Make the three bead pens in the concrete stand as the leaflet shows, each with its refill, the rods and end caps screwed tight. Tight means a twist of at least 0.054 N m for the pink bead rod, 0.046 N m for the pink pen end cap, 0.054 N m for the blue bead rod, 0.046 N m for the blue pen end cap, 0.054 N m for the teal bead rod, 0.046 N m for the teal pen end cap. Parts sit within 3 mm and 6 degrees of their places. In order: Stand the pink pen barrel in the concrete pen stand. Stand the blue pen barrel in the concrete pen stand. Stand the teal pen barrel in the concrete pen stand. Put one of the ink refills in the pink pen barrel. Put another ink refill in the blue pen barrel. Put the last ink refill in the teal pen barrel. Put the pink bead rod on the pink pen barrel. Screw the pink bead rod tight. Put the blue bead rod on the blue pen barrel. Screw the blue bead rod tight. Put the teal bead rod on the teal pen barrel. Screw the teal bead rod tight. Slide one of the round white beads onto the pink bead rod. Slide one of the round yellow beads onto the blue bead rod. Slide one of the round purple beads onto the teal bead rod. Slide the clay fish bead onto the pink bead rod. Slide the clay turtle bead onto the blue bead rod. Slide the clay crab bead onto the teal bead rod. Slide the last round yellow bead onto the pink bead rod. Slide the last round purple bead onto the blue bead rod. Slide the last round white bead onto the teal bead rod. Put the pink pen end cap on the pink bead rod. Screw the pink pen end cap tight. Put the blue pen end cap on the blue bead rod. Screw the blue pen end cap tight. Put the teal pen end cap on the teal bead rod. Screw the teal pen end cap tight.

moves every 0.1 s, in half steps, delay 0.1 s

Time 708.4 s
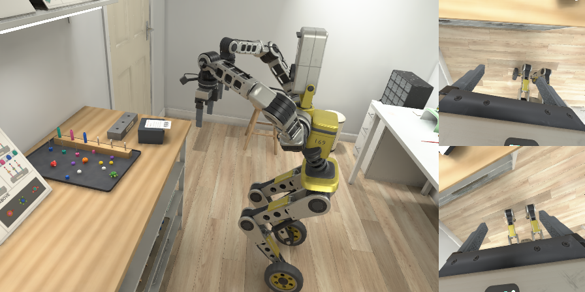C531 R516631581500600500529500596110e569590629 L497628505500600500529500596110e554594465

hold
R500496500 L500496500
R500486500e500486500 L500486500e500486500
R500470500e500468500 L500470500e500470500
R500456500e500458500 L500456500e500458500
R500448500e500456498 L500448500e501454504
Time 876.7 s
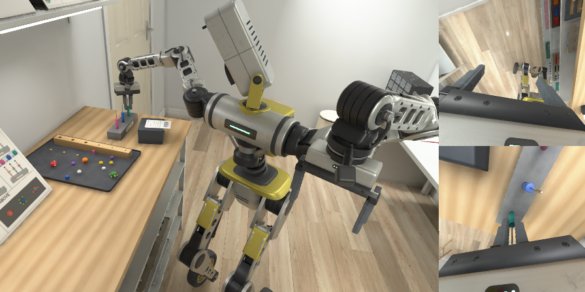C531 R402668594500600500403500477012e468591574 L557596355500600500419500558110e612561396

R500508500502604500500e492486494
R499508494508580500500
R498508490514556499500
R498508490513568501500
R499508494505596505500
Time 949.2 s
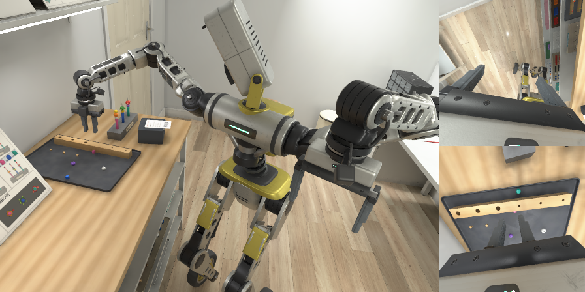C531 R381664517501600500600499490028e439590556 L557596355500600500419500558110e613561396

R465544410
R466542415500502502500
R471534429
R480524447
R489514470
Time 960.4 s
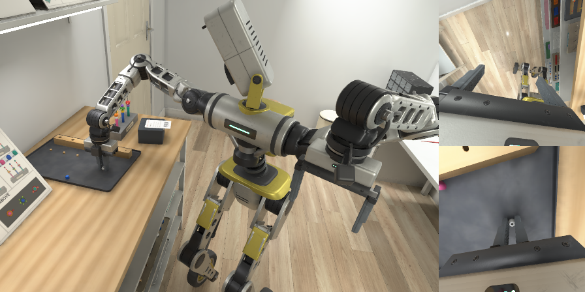C531 R404685491500600500598500480014e431598550 L557596355500600500419500558110e612561396

R500496500500500500496
R500480500
R500460502
R504442518
R507432537e540442524
R510436563e559430532
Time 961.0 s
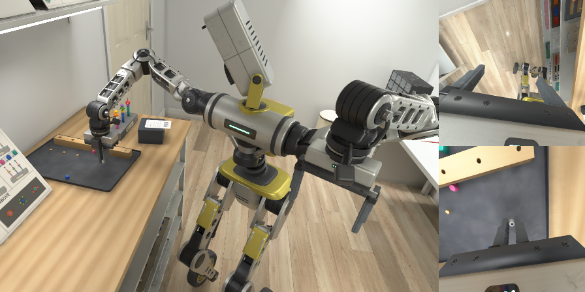C531 R405674495500600500598500480013e436589553 L557596355500600500419500558110e612561396

R515448585e574428534
R516456597e584434536
R516456599e586450534
R516456599
R515458601502502500500
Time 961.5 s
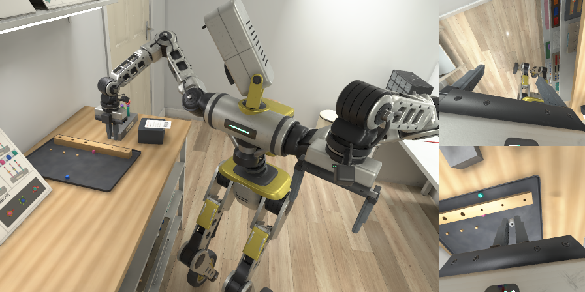C531 R409660522500600500598500480013e458574562 L557596355500600500419500558110e612561396

R511462602
R509464601
R503468602
R497472603
R493476604500502498500
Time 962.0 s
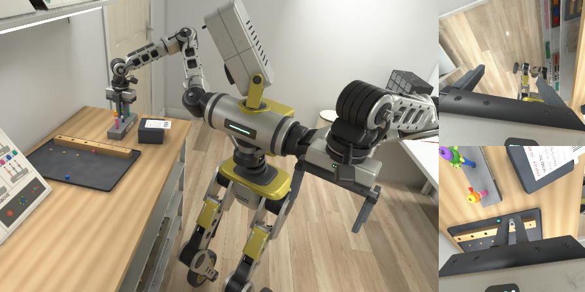C531 R410652547500600500598500479013e475572567 L557596355500600500419500558110e612561396

R489478605
R485482606
R481484607
R477488606502502502500
R475490604
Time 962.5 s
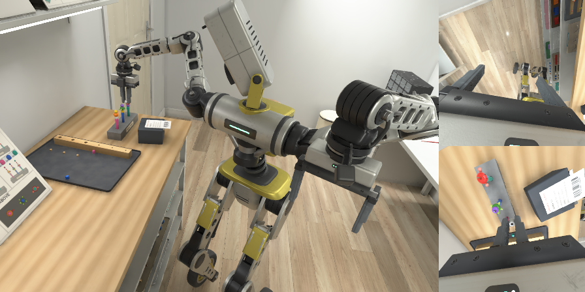C531 R406647575500600499598500478013e476577570 L557596355500600500419500558110e613561396

R478490601
R480492591
R485506561
R492518528
R498514509
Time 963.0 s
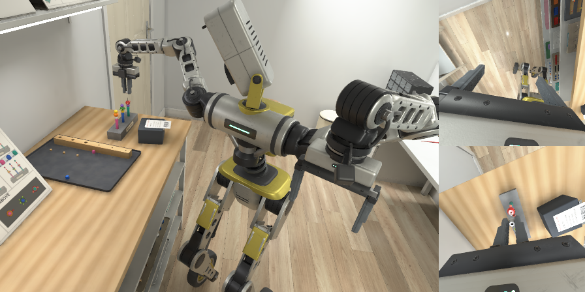C531 R402648594500600500597500478013e470583572 L557596355500600500419500558110e613561396

hold
hold
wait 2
R498510498
R499518496
R499520496
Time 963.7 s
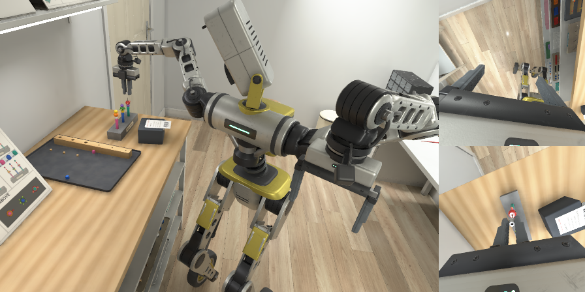C531 R402649594500600500597500478013e470584572 L557596355500600500419500558110e613561396

R500514500
R500512500
R500510500
R500506500
R500502500
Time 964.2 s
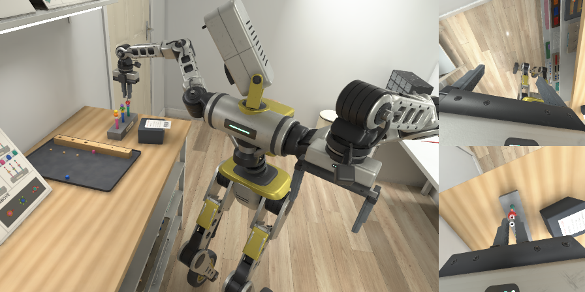C531 R402653594500600500597500478013e469585572 L557596355500600500419500558110e612561396

hold
hold
R500508500
R500516500
R500518500
R500514500
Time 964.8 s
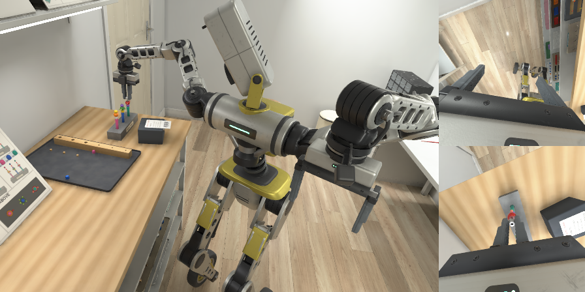C531 R402655594500600500597500478013e469586572 L557596355500600500419500558110e612561396

R500508500
hold
hold
hold
R500500500500500500512
